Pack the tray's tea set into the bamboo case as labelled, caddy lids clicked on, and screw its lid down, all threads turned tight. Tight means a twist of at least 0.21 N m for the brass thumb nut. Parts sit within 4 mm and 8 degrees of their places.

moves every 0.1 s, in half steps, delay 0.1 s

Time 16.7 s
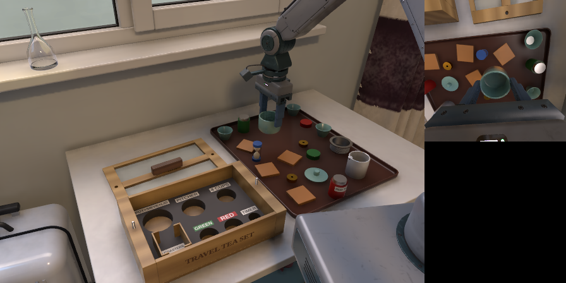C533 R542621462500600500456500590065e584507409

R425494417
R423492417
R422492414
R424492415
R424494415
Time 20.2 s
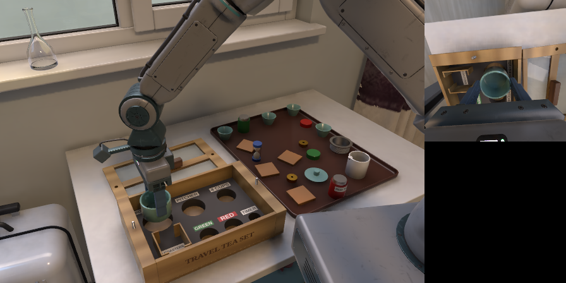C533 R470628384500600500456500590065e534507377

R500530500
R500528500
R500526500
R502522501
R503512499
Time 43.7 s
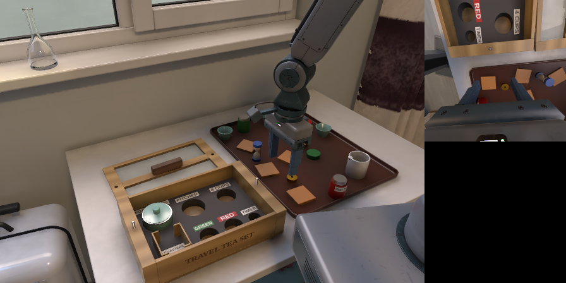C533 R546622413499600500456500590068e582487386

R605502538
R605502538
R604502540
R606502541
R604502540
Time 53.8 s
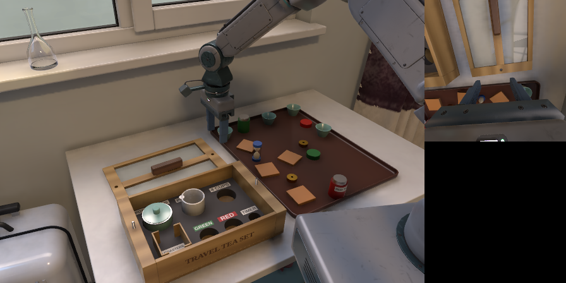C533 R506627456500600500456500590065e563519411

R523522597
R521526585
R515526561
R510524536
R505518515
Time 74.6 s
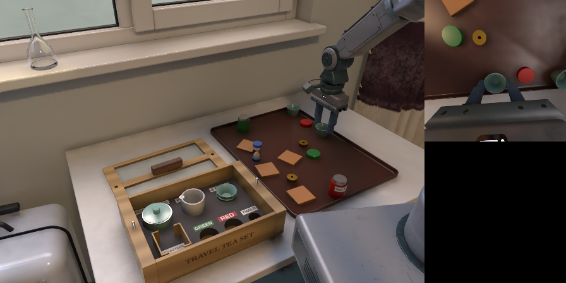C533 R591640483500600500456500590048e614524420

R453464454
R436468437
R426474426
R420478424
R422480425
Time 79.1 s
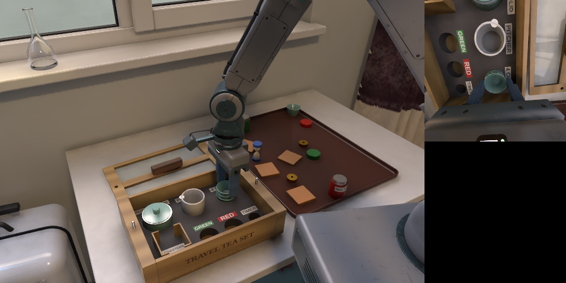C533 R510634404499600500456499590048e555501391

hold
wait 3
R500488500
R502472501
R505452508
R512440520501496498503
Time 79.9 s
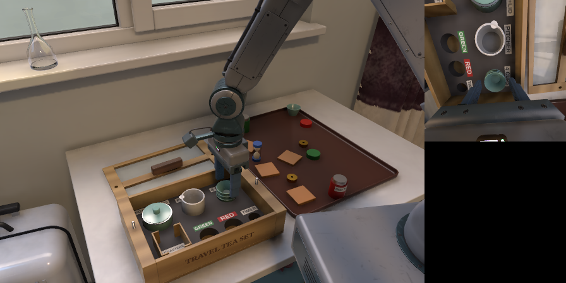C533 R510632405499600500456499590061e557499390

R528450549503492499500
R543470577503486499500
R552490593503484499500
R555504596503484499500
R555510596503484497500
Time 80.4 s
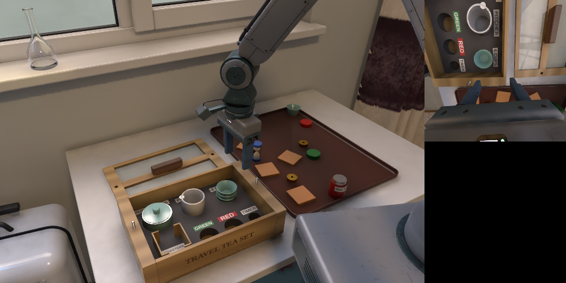C533 R518622419500600502448498585064e569496393

R555510596503482497500
R554510598503482499500
R555512596503484499500
R555512596503484497500
R553510596503484497500
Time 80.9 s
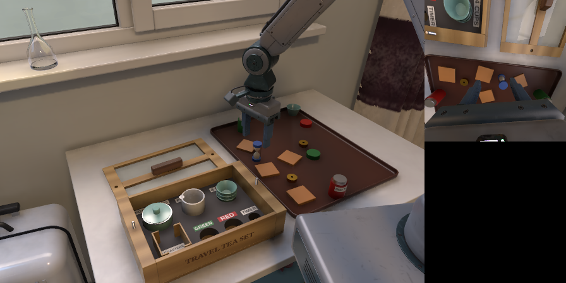C533 R533624444502600504436498576064e579502404

R552510597505482498500
R555510596505482498500
R555512596503484497500
R555510596503484497500
R554510598503484499500
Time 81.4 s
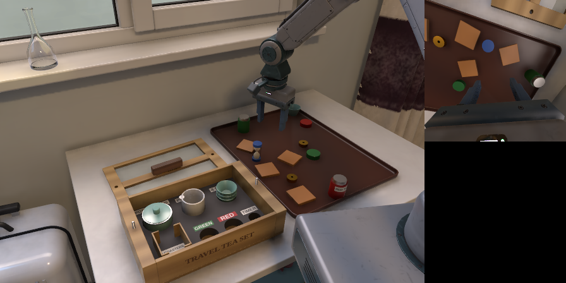C533 R547627469503600507424498565064e589512414

R552510597503484499500
R552512597503484497500
R555512596504484495500
R555510596503482497500
R555510596503482497500
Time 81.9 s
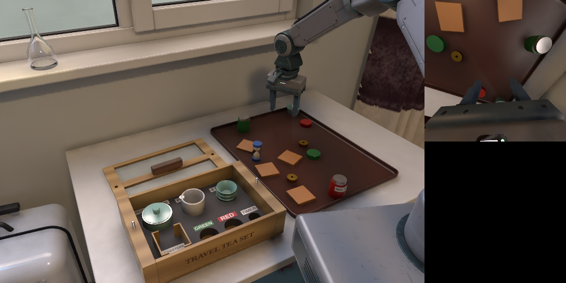C533 R561630495505599510416499554064e596527423

R550514592503484497500
R543516583503486497500
R532516562503490499500
R522516538503494499500
R510512519
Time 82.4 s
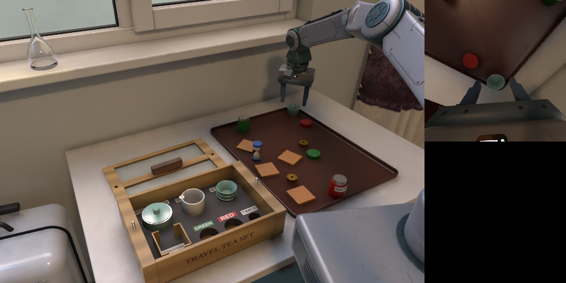C533 R574634516505599511409500542064e597548430

R503508510
hold
hold
hold
R499512502
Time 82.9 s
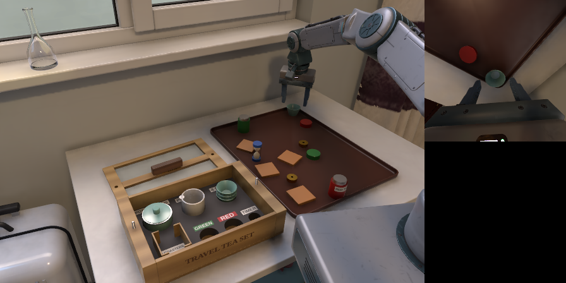C533 R575636519506599512409500541064e595552431

R499522502502498501500
R499526502
R501520503
R500512500
hold
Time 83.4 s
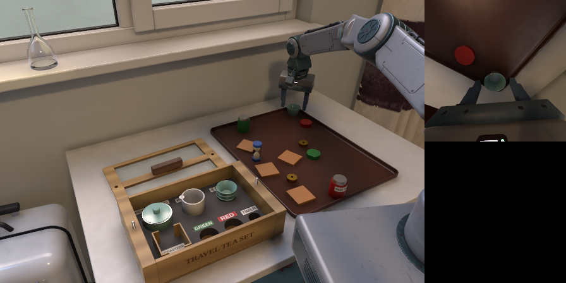C533 R575641519505599513408499540064e595555431

hold
R500500500500500500476
hold
R500500500
hold
hold
R500500500500500500490
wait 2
R499488497
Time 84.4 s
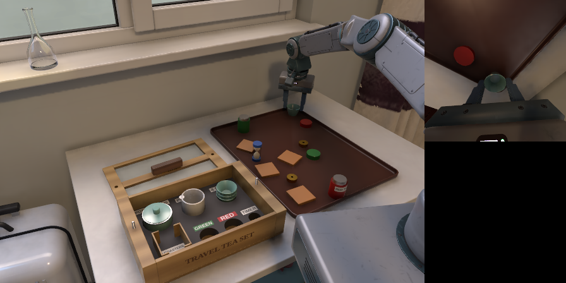C533 R575641519505599513408500540048e595556431

R495474492500502500500
R483458468500506500500
R469454441498510499500
R456460419498514499500
R446474406499516502500
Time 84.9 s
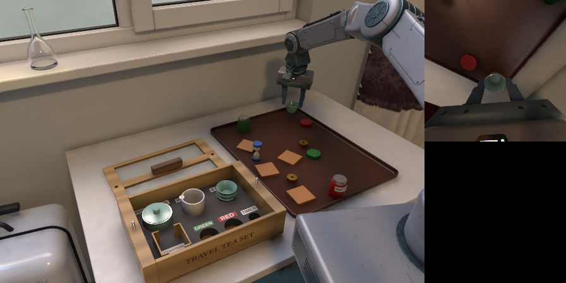C533 R572634513506599513410500544048e597543429

R443482399499518502500e491416469
R445484397498518499500
R446486400498518499500
R445488399497518501500
R445486399497516501500
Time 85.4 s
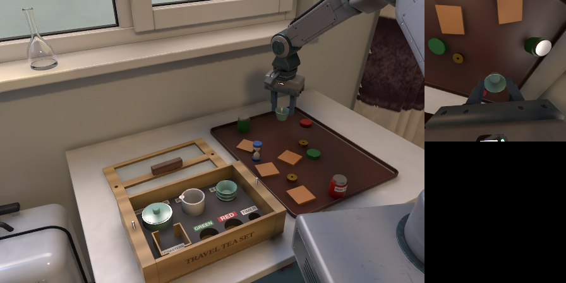C533 R557629488508599512418499557048e593521420

R445486399498516499500
R445486399500518500500
R445488399500518500500
R446486400498518499500
R444486401498516499500
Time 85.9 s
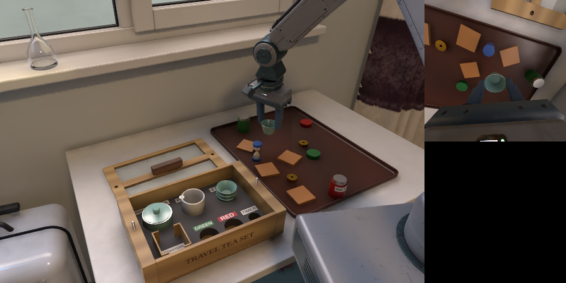C533 R543625462509599511428499569048e582507409

R444486401500516500500
R444486401500518500500
R446486400500518500500
R446486400498516499500
R445486399498516499500
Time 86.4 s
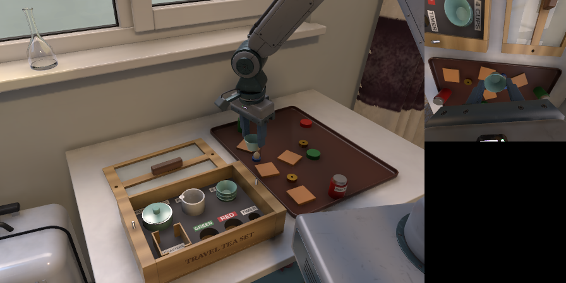C533 R528622436510599509440499580048e571498397

R444488401500518500500
R446490406500518500500
R452494413500514500500
R464500432500512500500
R475506454500508500500
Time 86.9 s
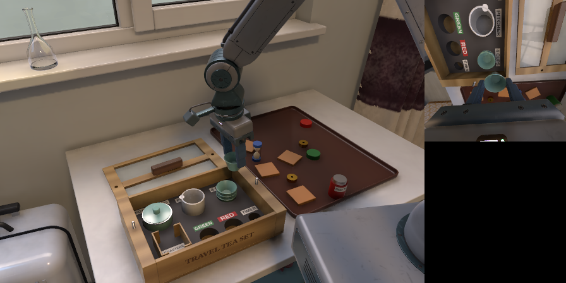C533 R514619411512599508452499588048e560494386

R485506477
R493506491
R499504497
hold
hold
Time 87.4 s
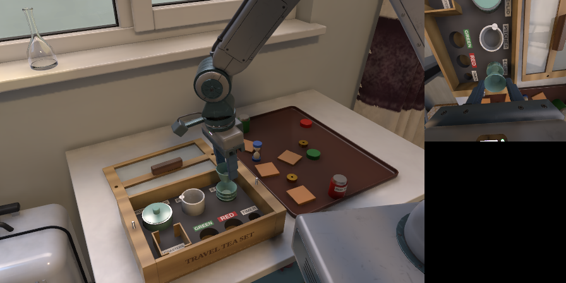C533 R510620404512599507455499589048e557495383

R500500500
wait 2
R502508501
R501518503
R499534502
R500542500
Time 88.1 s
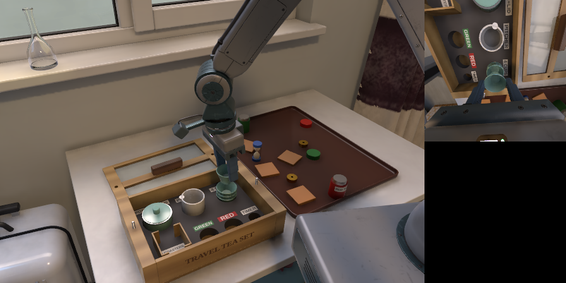C533 R510622404512599507455499589048e556496384

R500538500500502500500
R502526501
R502520501
R500516500
hold
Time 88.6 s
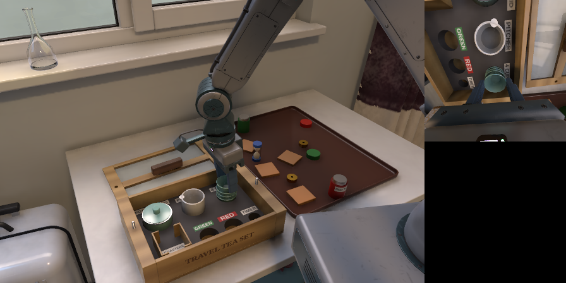C533 R510631405512599507456499590048e551500387

hold
R501500498
hold
hold
hold
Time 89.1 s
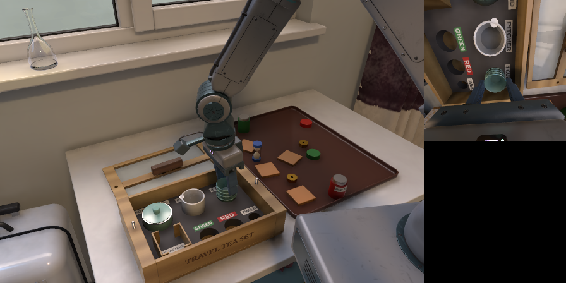C533 R510632404512599507456499590048e550501387

R500500500500500500513
hold
hold
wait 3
R500488500
R504474501
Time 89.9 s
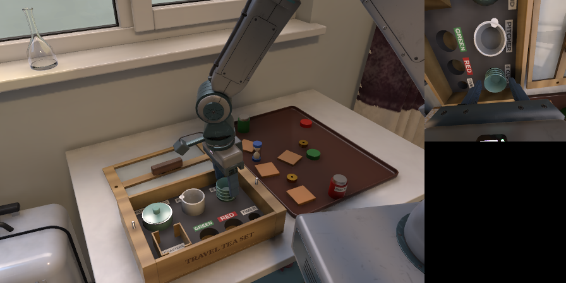C533 R510632404512599507456499590061e550501387

R512456509
R527448519500500500491
R550462538499500502500
R573486554497500503500
R585506563496500505500
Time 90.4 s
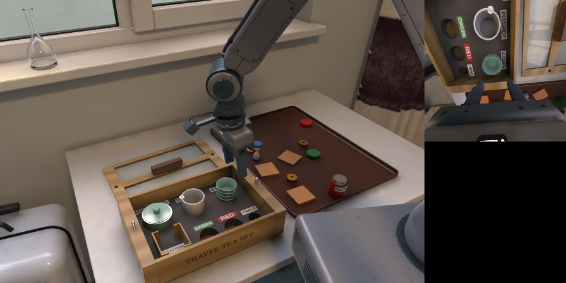C533 R517622410511599507456499590052e559495385

R586516565496500505500
R585520563498500506500
R585522563498500506500
R587522564499500504500
R586522565499500504500
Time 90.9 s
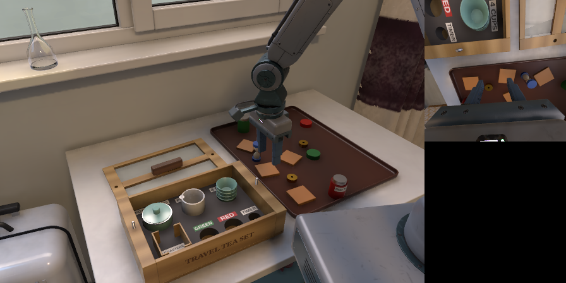C533 R540627427507600504456499590052e574495394

R584522565499500504500
R584522565498500506500
R585522563498500506500
R583522562498500506500
R578524560499500504500
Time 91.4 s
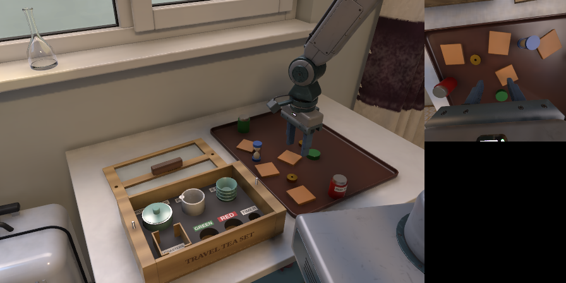C533 R562633443502600502456499590052e591500404

R570528553499500504500
R550528538
R532524523
R515516512500500500500
R505510504
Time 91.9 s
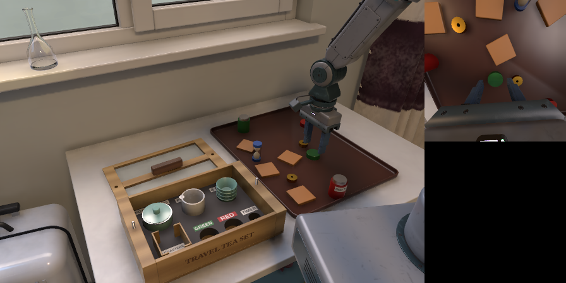C533 R576639454500600501456500590052e604508411

hold
hold
R500500500
hold
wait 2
R500512500
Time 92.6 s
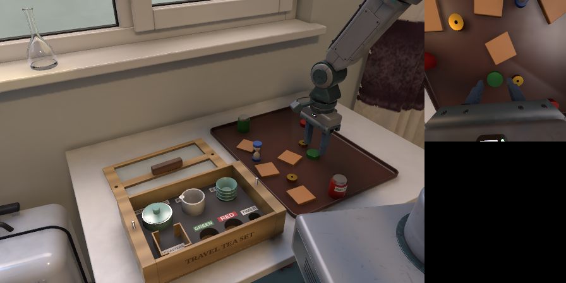C533 R577640454500600500456500590052e604509411

R501524498
R501530498
R503526499
R500514500
hold
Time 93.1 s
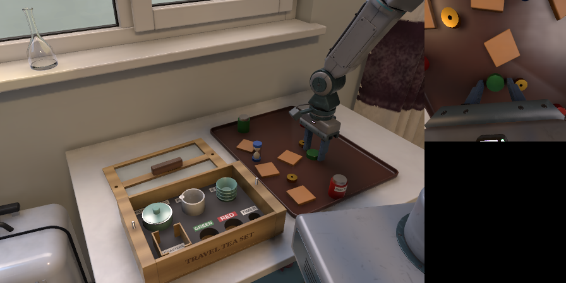C533 R577646454500600500456500590052e603512414

R500500500
R500500500500500500478
hold
hold
hold
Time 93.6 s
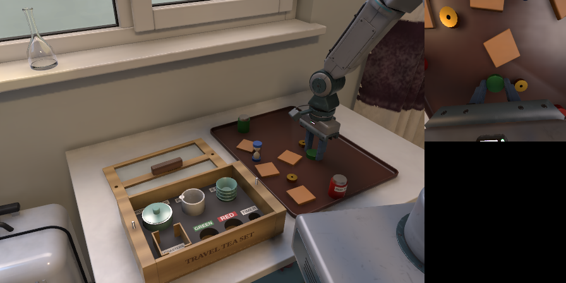C533 R577646454500600501456500590039e603513414

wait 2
R500488500
R497474501
R485454511
R468444526
R447446544
R429458556
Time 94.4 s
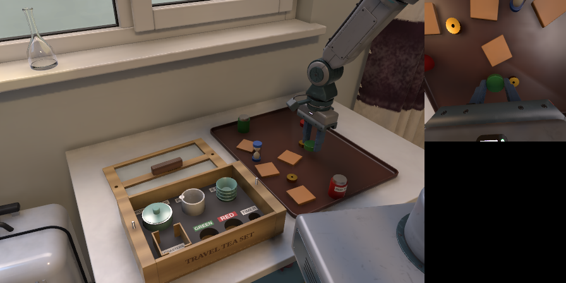C533 R573638456500600501456500590039e603509411

R418470563
R417476565
R415478566
R415480566
R415480566
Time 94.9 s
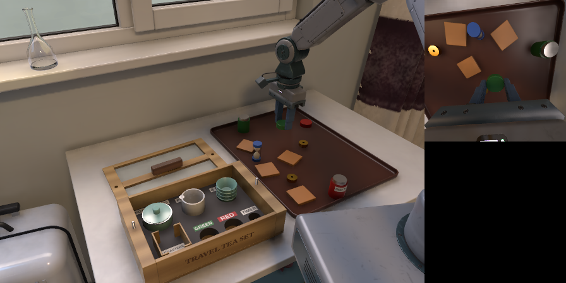C533 R553629472500600500456500590039e593515416

R417480565
R423484560
R432490553
R448498540
R466504528
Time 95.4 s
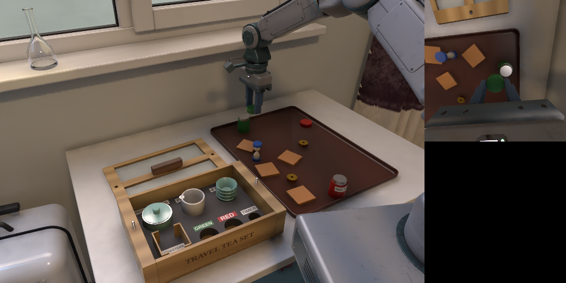C533 R533625488500600500456500590039e579530422

R483506515
R493504506
R499502502
R500502500
hold
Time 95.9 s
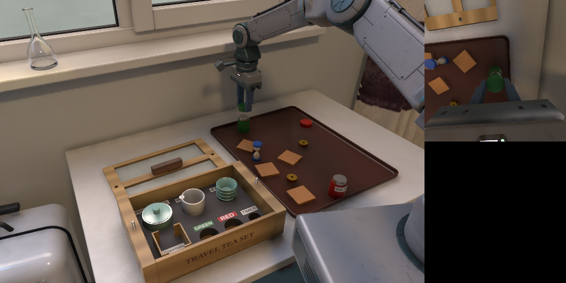C533 R528626492500600500456500590039e574536424

hold
hold
R502512501
R502524501
R503534499
R501532498501500498500
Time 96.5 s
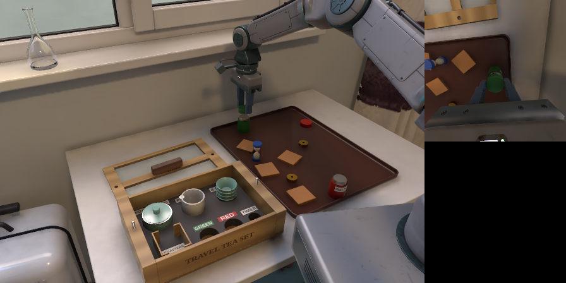C533 R528628492500600500456500590039e574537424

R500528500
R500522500
hold
hold
hold
